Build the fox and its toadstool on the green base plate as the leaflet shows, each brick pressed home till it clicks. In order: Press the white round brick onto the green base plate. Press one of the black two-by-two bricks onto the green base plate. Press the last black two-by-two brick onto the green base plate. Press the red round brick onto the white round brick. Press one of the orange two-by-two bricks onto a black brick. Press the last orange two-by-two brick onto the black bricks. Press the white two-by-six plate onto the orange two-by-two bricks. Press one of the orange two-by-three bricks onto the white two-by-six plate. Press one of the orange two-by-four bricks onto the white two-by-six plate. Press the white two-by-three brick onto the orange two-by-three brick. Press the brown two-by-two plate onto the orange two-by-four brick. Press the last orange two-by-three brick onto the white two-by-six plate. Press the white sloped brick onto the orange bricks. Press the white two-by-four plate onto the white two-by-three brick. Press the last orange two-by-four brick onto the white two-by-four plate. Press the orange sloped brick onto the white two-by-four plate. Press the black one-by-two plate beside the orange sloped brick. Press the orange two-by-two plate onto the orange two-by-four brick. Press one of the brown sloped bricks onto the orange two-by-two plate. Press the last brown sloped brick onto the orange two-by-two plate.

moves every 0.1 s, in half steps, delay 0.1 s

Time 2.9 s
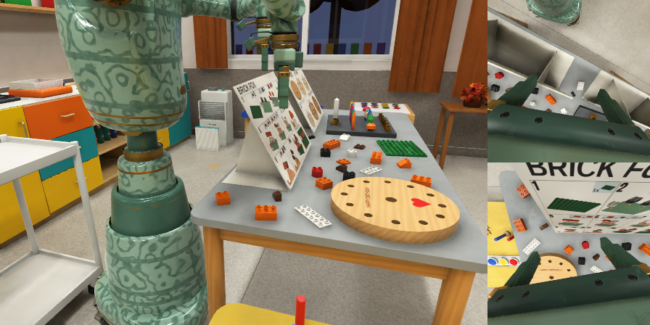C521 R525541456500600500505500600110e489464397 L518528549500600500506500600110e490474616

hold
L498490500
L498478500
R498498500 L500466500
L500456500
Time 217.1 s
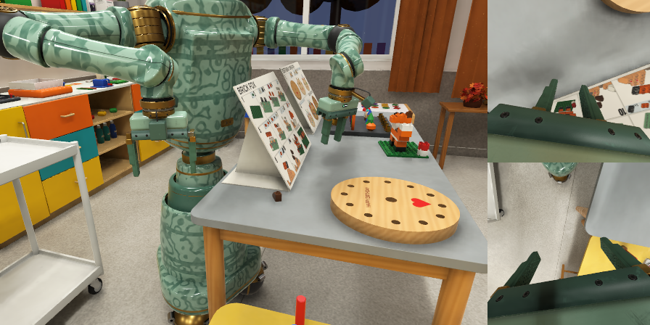C521 R457571413500600500599500514110e387499418 L563574480492599513415500448041e581504542

B508478500
B513464501
B517454501
B518452501
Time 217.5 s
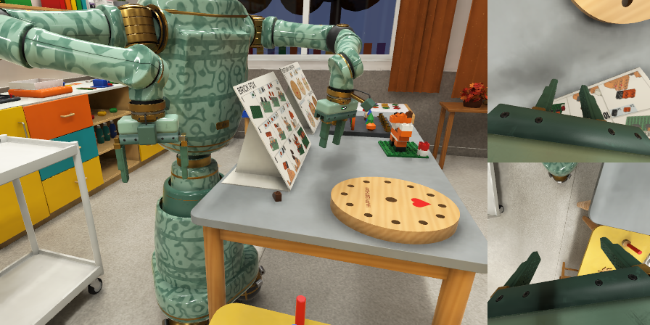C521 R453571402500600500599500514110e384499409 L559574469492599513415500448041e578504533

B516456501
B512466500
B507481500
L501498504
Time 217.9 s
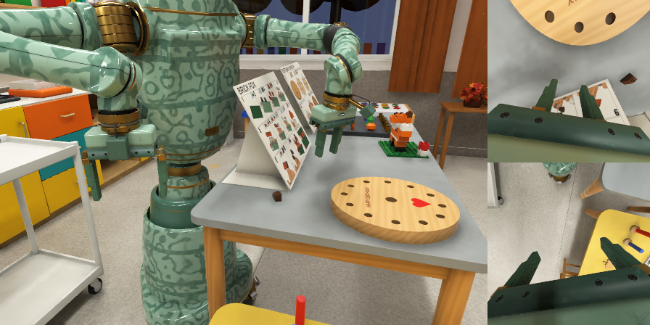C521 R447572385500600501599500514110e377499391 L553574451492599513415501448041e571504515

hold
hold
hold
hold
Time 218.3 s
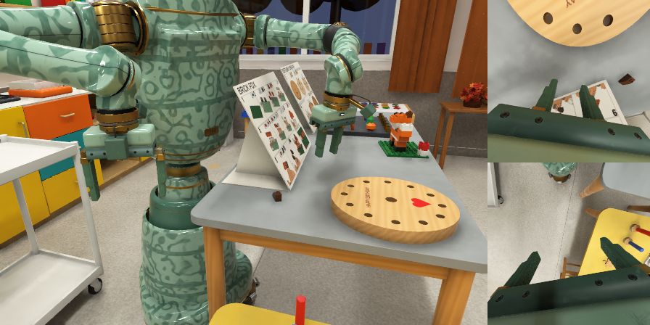C521 R447571385500600500599500514110e377499389 L553574451492599513415500448041e571504513

hold
hold
hold
L496500499
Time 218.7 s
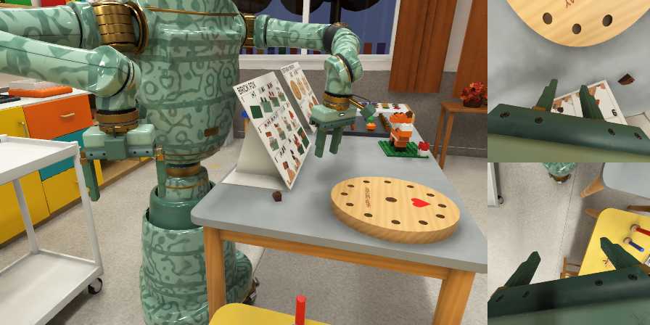C521 R447571385500600500599500514110e377499389 L553574451492599513415500448041e571504513

L485500491500504500500
L469502482502510500500
L445506468502518500500
L427510456504522503491
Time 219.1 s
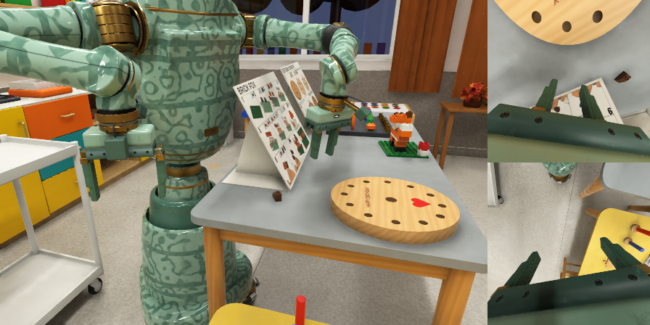C521 R447571385500600500599500514110e377499389 L549575449493599514412501452041e569504511

L417510451504526503500
L415510450502526500500
L417514451502526500500
L423522454502524500500
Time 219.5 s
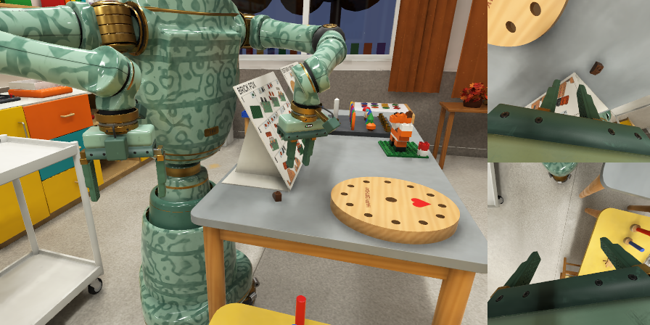C521 R447571385500600500599500514110e377499389 L531577438495598518405500470032e560506496

L441536465502518500500
L463544479502512502500
L485536491500506502500
L496520497
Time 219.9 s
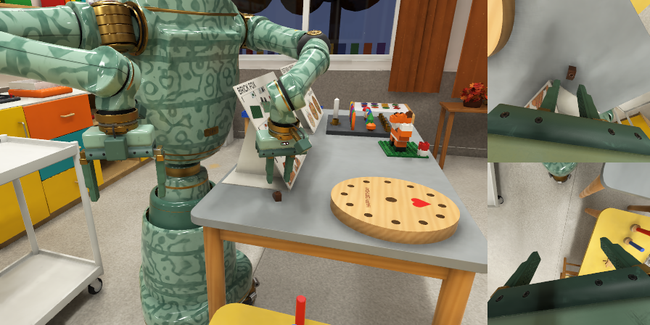C521 R447571385500600500599500514110e377499389 L520585431496598521402500482032e547510485

L500508500
hold
hold
hold
L500514500
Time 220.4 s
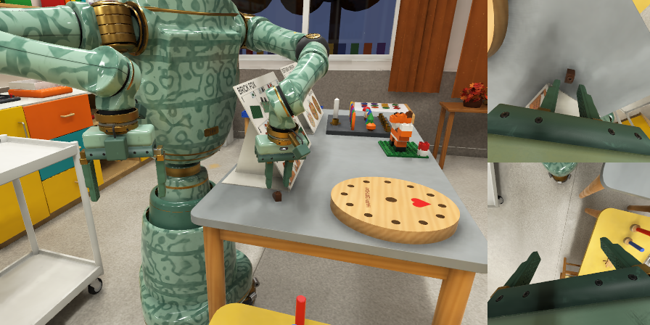C521 R447571385500600500599500514110e377499389 L520587431496598521402500482032e546512485

L500528500
L500526500
L502512500
hold
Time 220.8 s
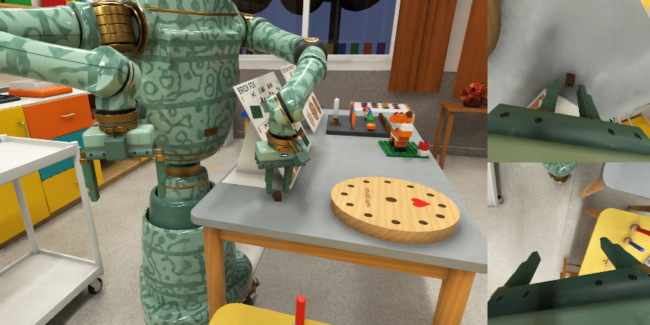C521 R447571385500600500599500514110e377499389 L520591431496598521402500482032e545515484

L500500500
hold
hold
L500498502500500500468
hold
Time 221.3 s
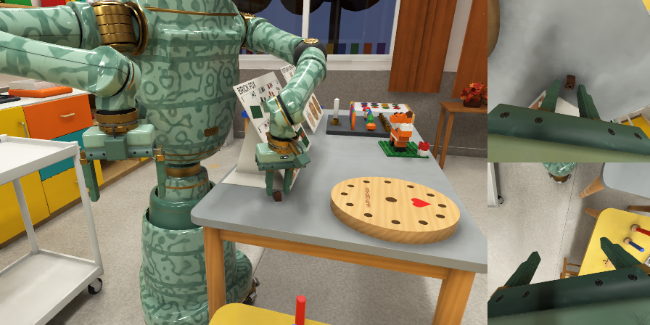C521 R447571385500600500599500514110e377499389 L521592431496598520402500482029e545515484

hold
hold
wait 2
L500480500
L500458500
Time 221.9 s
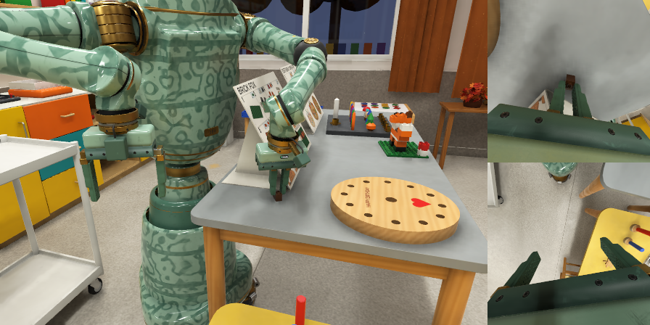C521 R447571385500600500599500514110e377499389 L521592431496598521402500482014e545515484

L500428502
L503406507
L520406522500502500500
L544422540500504500500
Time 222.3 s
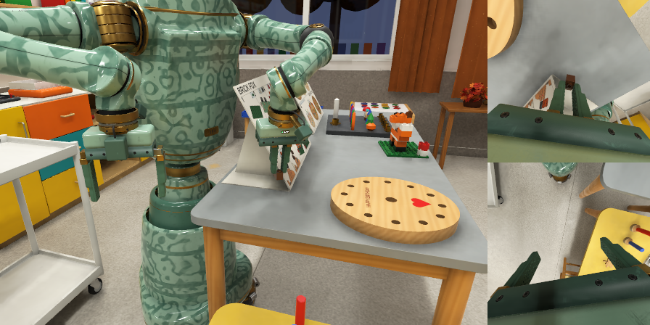C521 R447571385500600500599500514110e377499389 L521578431496598520402500482014e549506485

L563450558502506500500e559466557
L577474571502508500500
L582486576502508500500
L582490576502508500500
